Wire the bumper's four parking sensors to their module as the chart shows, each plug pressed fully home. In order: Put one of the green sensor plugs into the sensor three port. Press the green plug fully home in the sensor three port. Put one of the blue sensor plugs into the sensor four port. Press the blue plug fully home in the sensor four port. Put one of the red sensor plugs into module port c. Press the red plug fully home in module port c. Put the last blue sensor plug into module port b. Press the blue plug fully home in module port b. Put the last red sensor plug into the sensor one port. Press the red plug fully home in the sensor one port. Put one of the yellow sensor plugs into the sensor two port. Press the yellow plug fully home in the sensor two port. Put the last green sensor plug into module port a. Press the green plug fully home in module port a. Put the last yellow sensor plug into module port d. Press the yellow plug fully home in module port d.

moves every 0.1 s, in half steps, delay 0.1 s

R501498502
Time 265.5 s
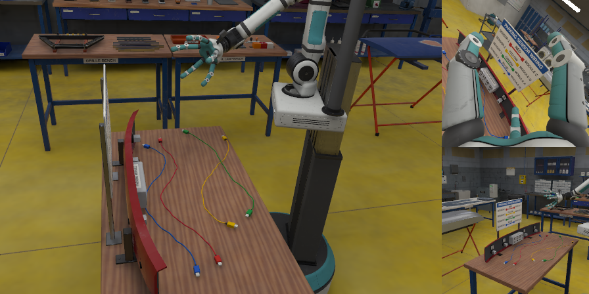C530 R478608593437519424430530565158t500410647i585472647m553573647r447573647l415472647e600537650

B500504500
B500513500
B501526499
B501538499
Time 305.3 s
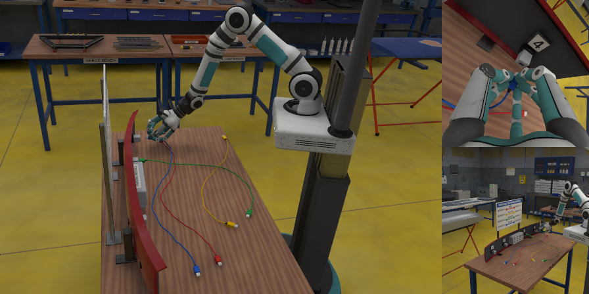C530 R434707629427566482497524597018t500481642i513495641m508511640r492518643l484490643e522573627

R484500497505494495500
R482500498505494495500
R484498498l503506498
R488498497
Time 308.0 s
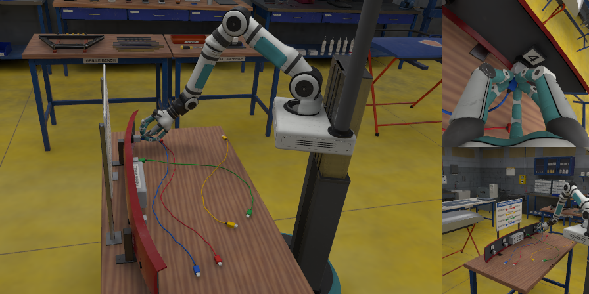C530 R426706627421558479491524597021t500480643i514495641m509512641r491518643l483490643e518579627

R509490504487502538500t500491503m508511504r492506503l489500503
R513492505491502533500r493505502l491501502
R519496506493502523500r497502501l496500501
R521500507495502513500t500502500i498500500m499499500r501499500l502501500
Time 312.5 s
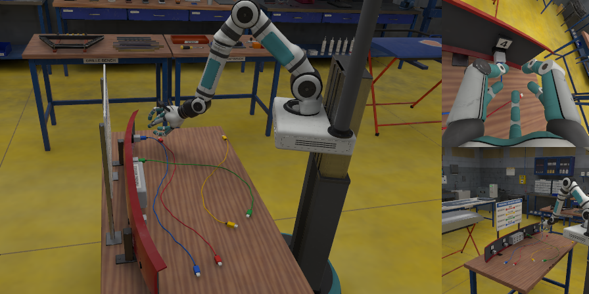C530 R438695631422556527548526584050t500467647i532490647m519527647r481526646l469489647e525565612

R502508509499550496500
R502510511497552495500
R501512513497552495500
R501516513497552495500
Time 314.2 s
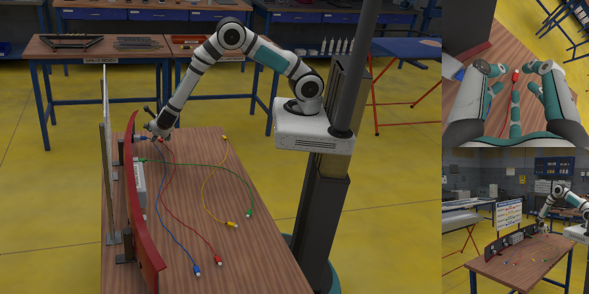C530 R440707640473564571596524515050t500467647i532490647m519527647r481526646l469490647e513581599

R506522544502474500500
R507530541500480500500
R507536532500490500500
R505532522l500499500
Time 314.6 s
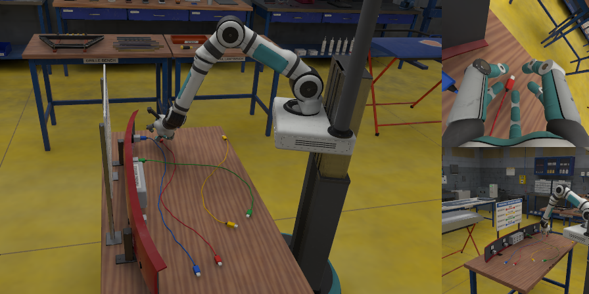C530 R440712649463564567593523530050t500467647i532490647m519527647r481526646l469491647e512582606

R504526511
R501516504
R502510502
hold
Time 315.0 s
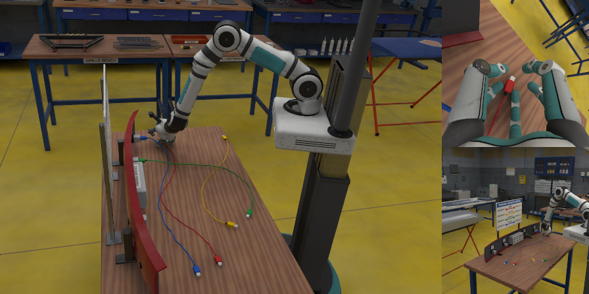C530 R441719651462564567592523531050t500467647i532490647m519527647r481526646l470490646e510587608

hold
hold
R502502500t500501500i499500500m499498499l500501500
R502502498t500504498i494502498m496494497r502496498l504502498
R502504498t500508497i490503496m493491496r505492497l509504497
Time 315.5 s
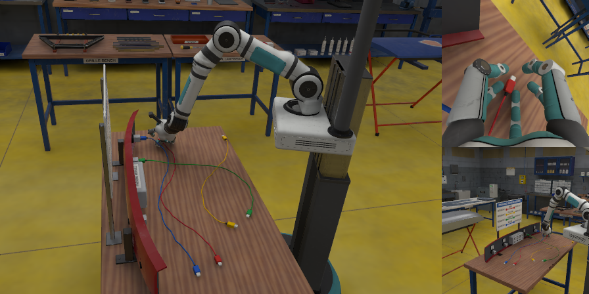C530 R441719651462564566592523531048t500468647i531490647m519526646r483526646l471489646e510587608

R502504498t500509497i488504495m492490495r506489496l511505496
R502502498
Rt500504499i494502498m496495498r503493497l506503497
Rt500503500i496502500m498496500r502494498l505504498
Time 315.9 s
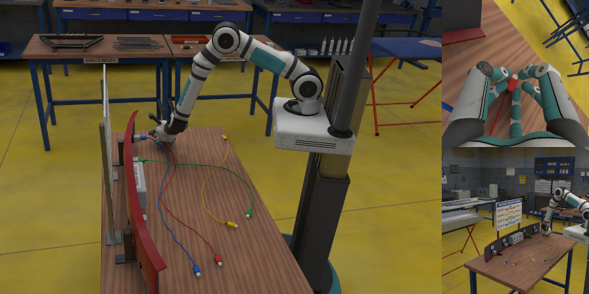C530 R441720651462564566592523531026t500477643i519494642m511515641r489519643l480491643e509588607

Rt500500501i500500502m501500502r500497500l501503500
R502496500t500502500i498501500m499498500r501494499l504505499
R502494500t500503499i497501499m498497499r502493498l506505498
R502490502t500504499i496501498r502492497
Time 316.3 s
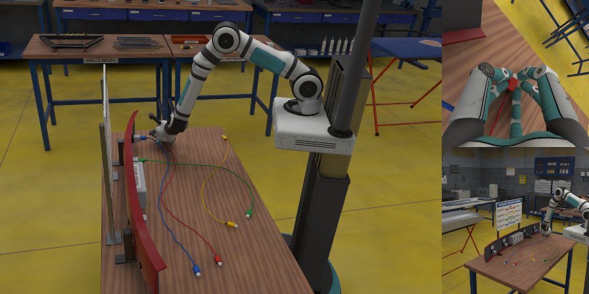C530 R441720651462564566592523531024t500479644i517494643m510514642r490519644l481491644e509588607

R502484502t500503499i496501499m498497499r502492497l506505497
R502476502t500502499m498498499r501492497l505506497
R502468500t500501500
R504464501t500501500
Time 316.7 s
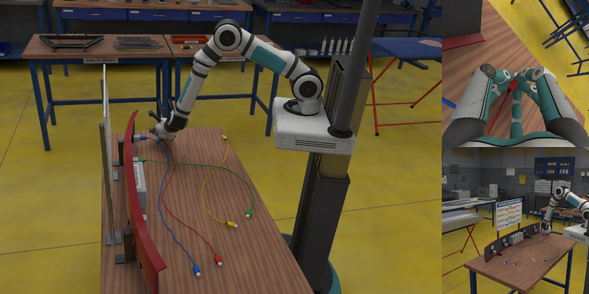C530 R441716651462564567592523531017t500482642i513496641m508510641r493518643l484490643e511585607

R502460500
R502462502
R502470502
R503482503
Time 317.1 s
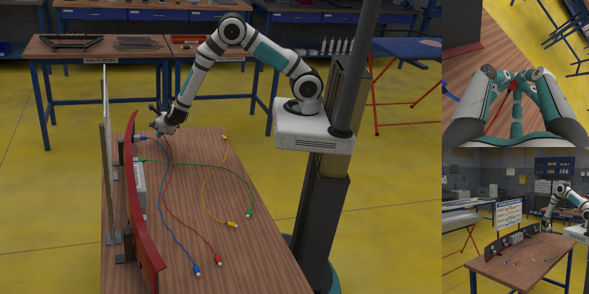C530 R441707651461564566592523531016t500483643i513496641m507510641r493518643l484490643e515578607

hold
hold
hold
R508496494500494500500
R518492482498488500500r500493498l504506498
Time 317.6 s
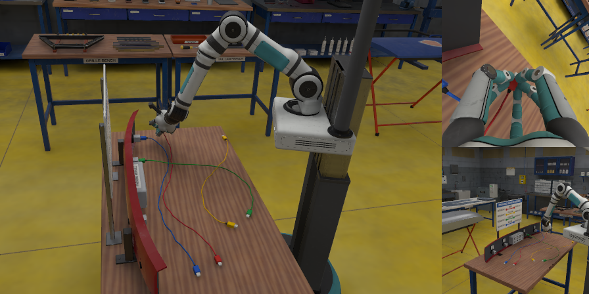C530 R441707651462564566592523531016t500483643i513496641m507510641r493518643l484490643e515578607

R536486459498476500500
R549482435500466500500l503506498
R553482418500458500500m501500501r499493498
R551484409498456500500i501500501
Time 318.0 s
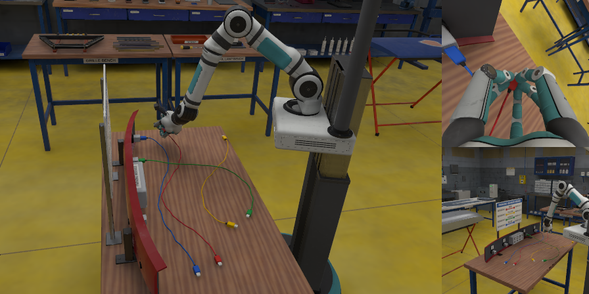C530 R447704642451564559586523546016t500483643i513496641m507510641r493518643l485490643e520571604

R548488406498454500500i501500501
R544490403500454500500i501500500
R539492400500456500500
R535494399498456500500
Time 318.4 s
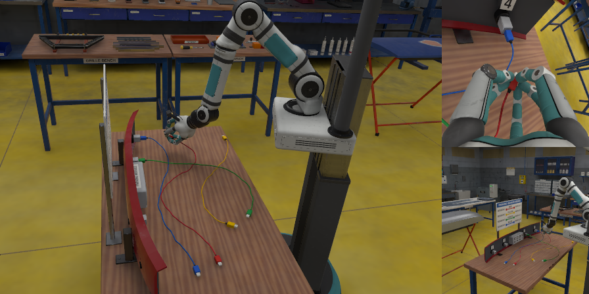C530 R457702621435565540566523572017t500483643i514496642m508510642r493518643l485490643e526564598

R533496397498456500500
R529494396498456500500
R524496393498458500500
R520500392500460500500
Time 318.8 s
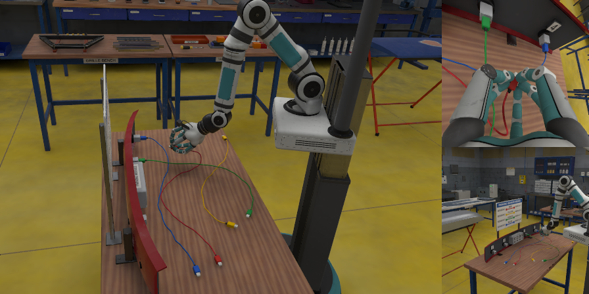C530 R464701594425565514537523590017t500483643i514496641m508510642r493518643l485490643e531560590

R512502390500460500500
R507504387498462500500
R497506387498464500500
R484508388500468500500
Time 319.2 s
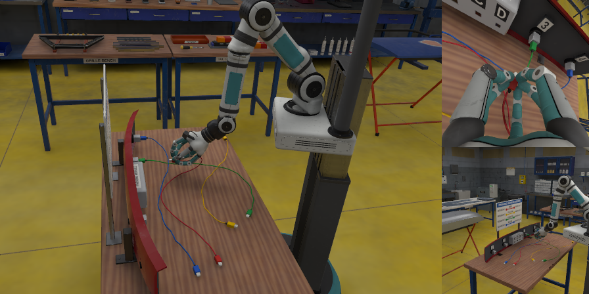C530 R466701573425565495513523596017t500483643i514496641m508510642r493518643l485490643e533561583

R469514399500478498500
R458516415498488500500
R456514441498494500500
R460510467
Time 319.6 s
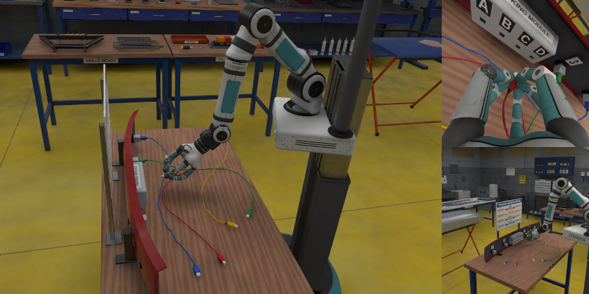C530 R459705548427566482497523597017t500483643i514496641m508510642r493518643l485490643e530567573

R472506486
R485504495
R492500498
hold
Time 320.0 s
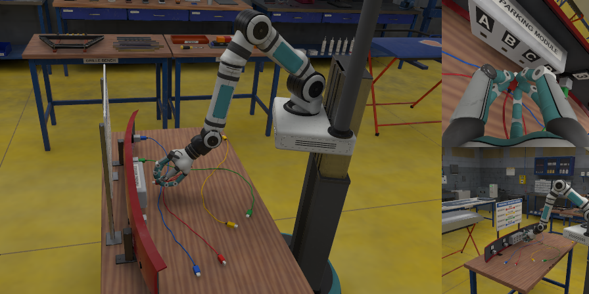C530 R454707545427566482496523597017t500483643i514496641m508510642r493518643l485490643e529569572

hold
R502498502
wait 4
R496498499500500502500
R490498498501500504500
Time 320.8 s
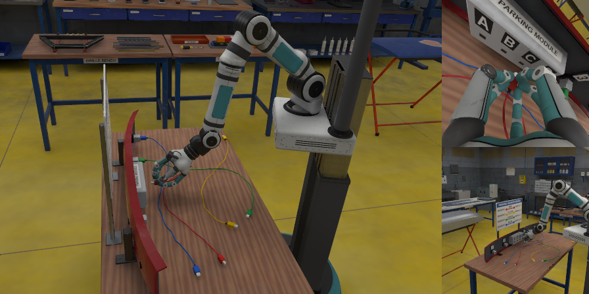C530 R453707545427566481496523597017t500483643i514496641m508510642r493518643l485490643e529569572

R484498497503500507500
R482498496500500508500
R484496497
R488496497
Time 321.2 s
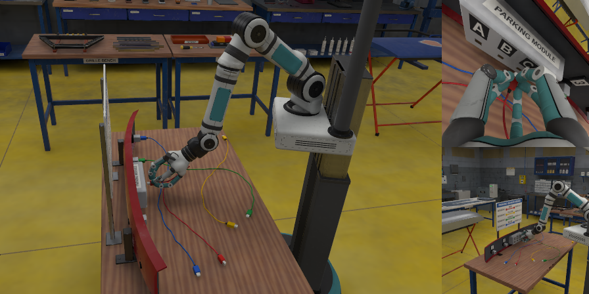C530 R449707544424563482495522597017t500483643i514496641m508510642r493518643l485490643e527571571

R492498498
R494498501
R494498501
R494496501
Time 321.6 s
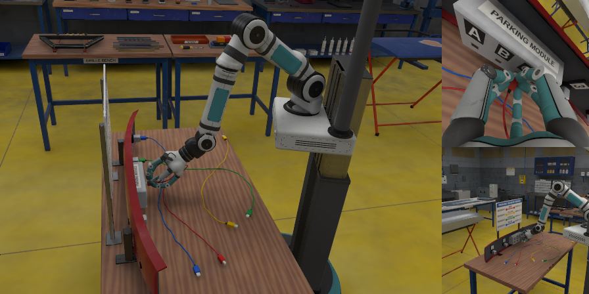C530 R447707543424563482495522597017t500483643i514496641m508510642r493518643l484490643e526572571

R492496498
R492496498
R492498498t500499500
hold
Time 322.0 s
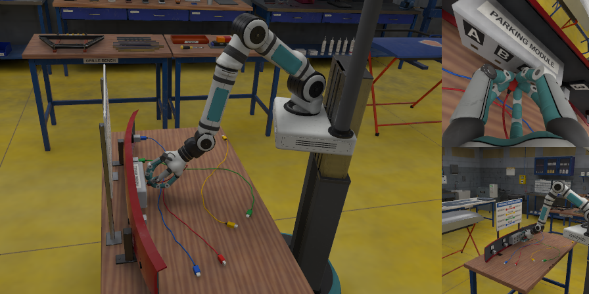C530 R447707543424563482495522597016t500483643i514496641m508510642r493517643l484490643e526572571

hold
hold
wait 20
R492498500496500507500t500503499i496501498m498498497r501491496l506507496
R490500500493500511500t500510495i487504492m492489491r507482489l516510490
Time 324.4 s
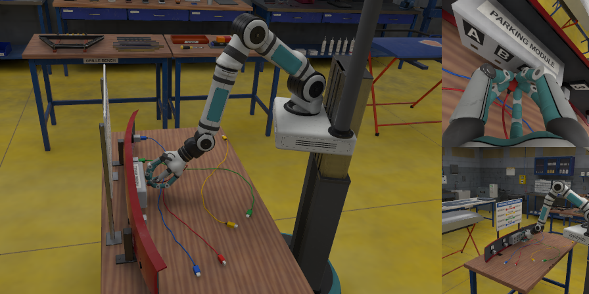C530 R447707543425563482495522597017t500482643i514496641m508510642r493517643l484490643e526572571

R488500499t500515491i480506486m488484485r511477483l523513483
R486498499m489485487
R484498497497500503500t500504497i493503495m493491493r505484491l514513490
Rt500508495i488504491m489486488r508479486l519516485
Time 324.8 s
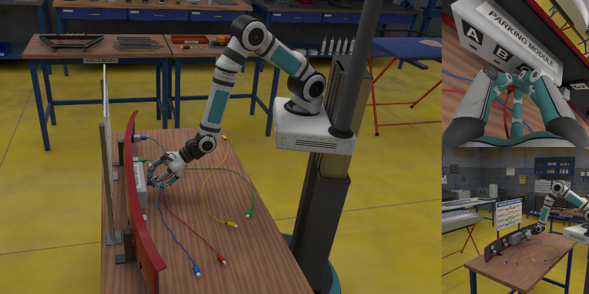C530 R446707543422560481494524597008t500489639i507498637m506508639r496515640l488488641e525574571

hold
hold
R496496499503500497500
R504494501506500493500t500504498i494502496m493490493r504484492l513513491
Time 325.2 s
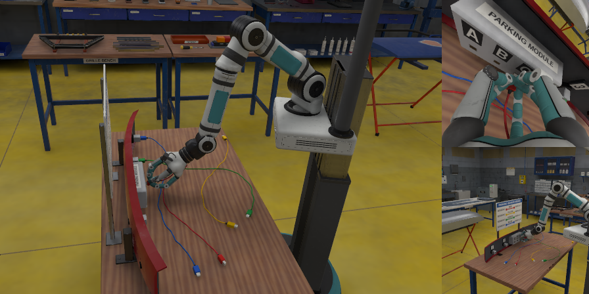C530 R446707543422560480494524597008t500489639i506498637m506508640r497515641l488488641e525574571

R512496503t500501500i498501499m495494496r501488495l509511494
R520496504t500498501i501500501m497497498r499491496l506510496
R525496508t500497501i503499501m499499499r498492497l504509497
R527496508t500497501i504499502m499500500r497494498l502508498
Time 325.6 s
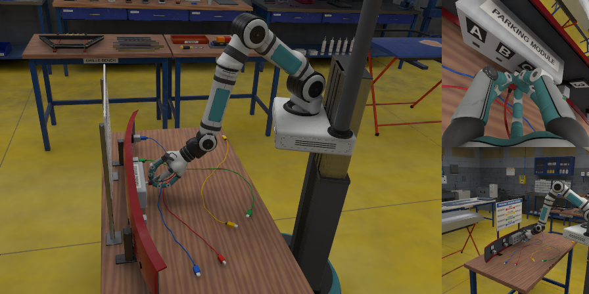C530 R449707543424562482495522597011t500487641i508497639m507509641r496516642l487489642e527572571

R525498508t500497502i505499503m500501501r497494499l501508499
R519498506t500497502m501502501r497495499l501507499
R511498505t500497501i504500502m501502501r497495499l501506499
Rt500498501m501502501r497495499l501506499
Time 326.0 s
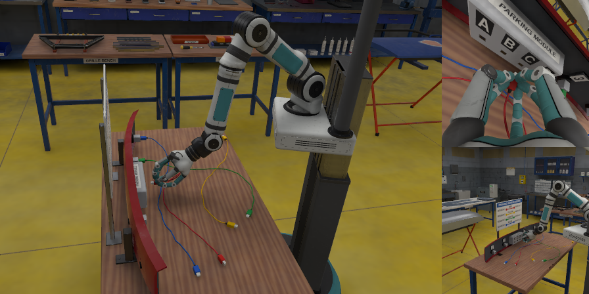C530 R453707545424562482495522597016t500483643i513495642m508510642r494517643l485490643e528571571

Rm501502501r497495499l501506499
Rt500499501l501505499
Rt500499500i501499500
hold
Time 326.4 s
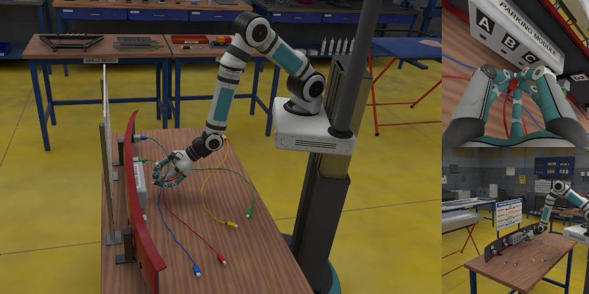C530 R453707545424562482495522597019t500481644i515495642m509512642r493518644l484490644e528571571

Rr498495499
hold
hold
Rm501501500
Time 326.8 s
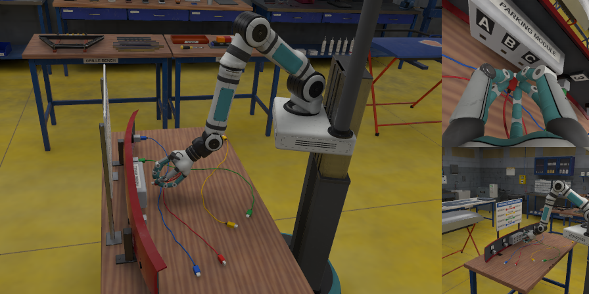C530 R453707545424562482495522597020t500481644i515495642m509512642r492518644l484490644e528571571

Rl501505498
hold
hold
Rl502505499
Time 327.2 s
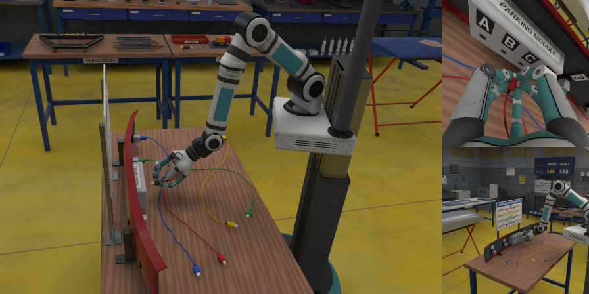C530 R453707545424562482495522597020t500481644i515495642m509513642r492518644l483490644e528571571

hold
hold
hold
R496496499500502502500
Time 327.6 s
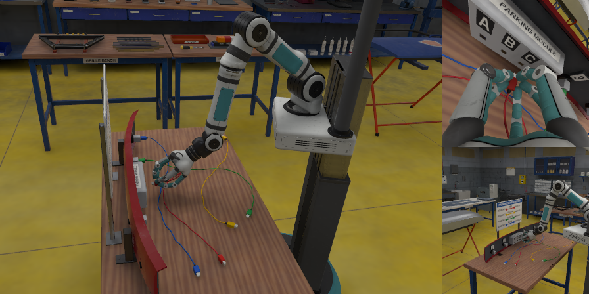C530 R453707545424562482495522597020t500481643i515495642m509513642r492518644l482490644e528571571

R490494498497504503500
R484492497495504505500
R480494498492504506500
R482496498
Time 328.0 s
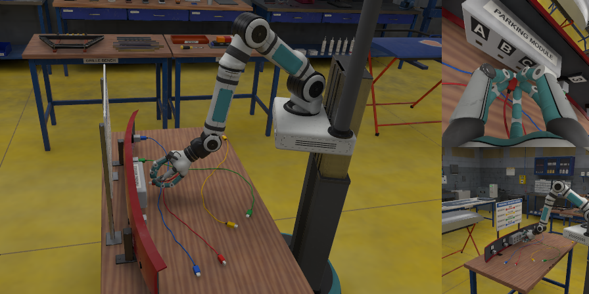C530 R450706544422560482497525597020t500481643i515495642m509513642r492518644l482490644e528571570

R488496499498502502500
R492496498
R494498499
R494498499
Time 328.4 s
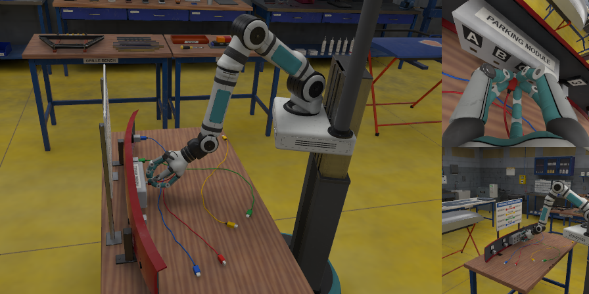C530 R447706543421558482498526596020t500481643i516495642m509513642r492518644l482490644e527573570

R494496501
R494496501
hold
R496498499
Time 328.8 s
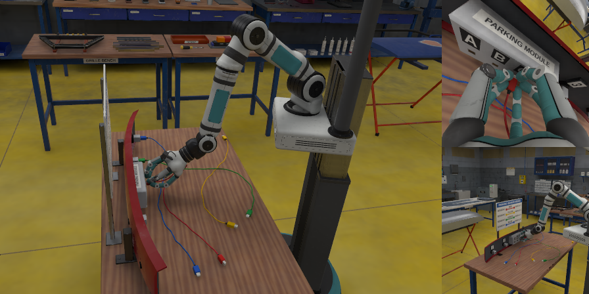C530 R446706543421559482498526596021t500481643i516495642m509513642r492518644l482490644e526573570

hold
hold
hold
hold
R496502499499500504500t500502499i498501499m498497499r501492497l506506497
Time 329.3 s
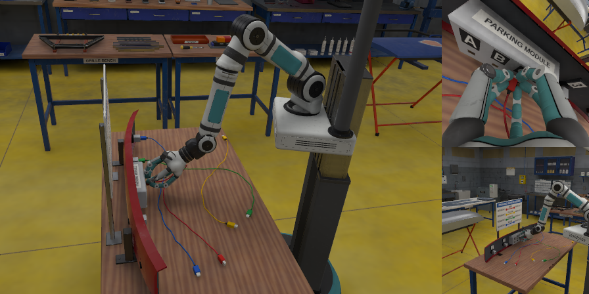C530 R446706543421559482498526596021t500481643i515495642m509513642r492518644l482491644e526573570

R496504499500500508500t500509495i488504493m492489492r507484490l516509490
R496504499t500517490i478507485m486481484r513476482l525513482
Rl523513482
Rt500507496i489504492m491488490r507481487l518514486
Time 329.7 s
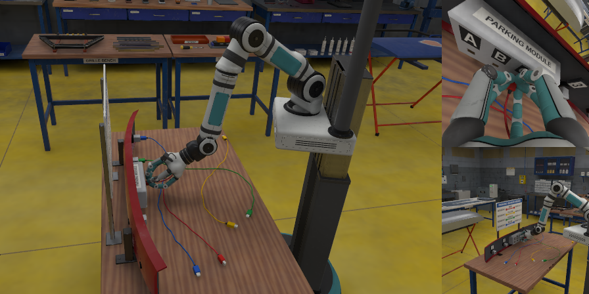C530 R446707543419556482497526597009t500488640i508497638m506508640r496515641l487489642e525575569

Ri491503493r506482488l517514487
Rt500508494i488504490m489486487r508479485l519516484
hold
R496496499499500504500t500508495i488504491m490486488r509481486l519514485
R496494499497498512500t500502499i495502497m494492494r505487492l513511491
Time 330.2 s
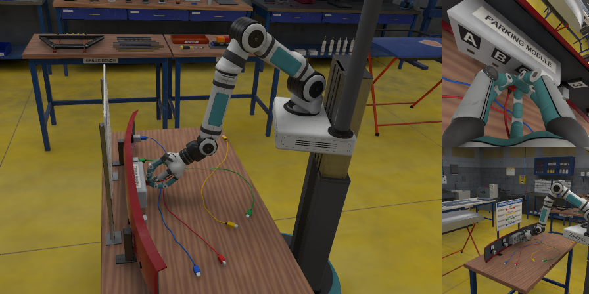C530 R446707543419556482497526597008t500489639i507498637m506508639r496515641l488488642e525575569

R498492500496498520500t500490505i510497505m503505503r496500501l498506500
R500488502495498523500t500482507i520494509m511515507r487508505l486501505
R502484500494496525500t500483506i520494508m511516507r486509505l483501505
R506484501494496525500r488509504l485500504
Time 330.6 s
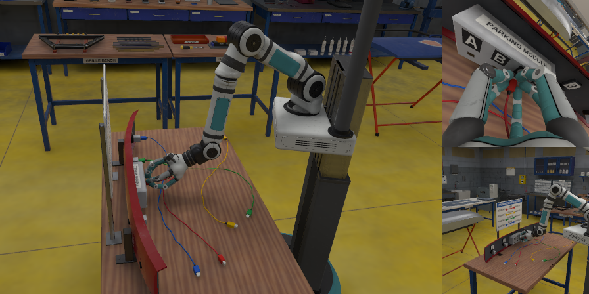C530 R446705543413545480492528596028t500477645i519494644m512516644r490520644l480490644e523578568

R511488505495496523500i509497503r491507503l491501502
R515494505497498516500i507498502r498502501l498501500
R521500509498500508500t500502500i500500501m499498500r501498500l502501500
R523504507499500504500t500505500i496501500m498496500r504495499l506501500
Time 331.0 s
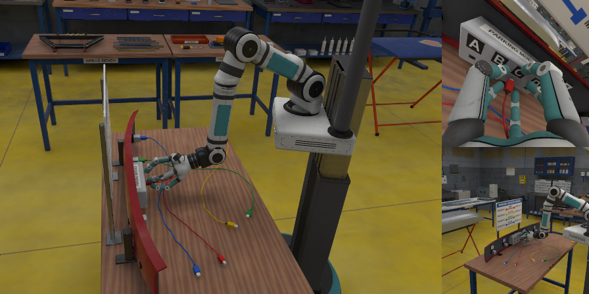C530 R447703543408532477486529595046t500470647i529491647m517524647r480526647l470491647e521583567

R523508507t500505500i494502500m497495500r504495499
R515506505t500505500i494502500m497495500r504495500l506502500
R507504504t500505500i494502500m496495500r503496500l506502500
R503504503t500505500i494502500m497496500r503496500l506502500
